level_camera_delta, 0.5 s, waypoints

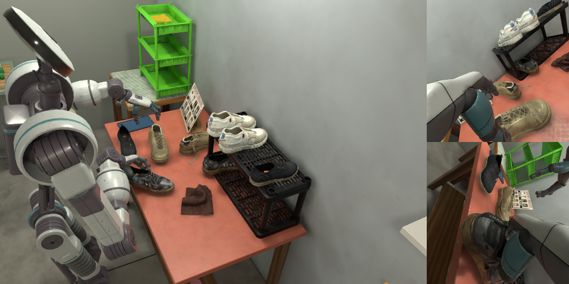R -278 1325 1417, 61 79 -11, 18 0 98, 73, tips 22 11 153, 31 104 155, 5 106 154. L -291 1174 1720, 18 98 4, -96 18 -23, 92, tips 22 -2 153, 30 -114 155, 6 -114 154. Base. Camera 1399, 4 61 79, 100 -7 0

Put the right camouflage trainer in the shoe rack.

R593443495500500500480t502537494i499475497m500485498 L500500500500500500501t500500500i500500500m500500500 B500500500
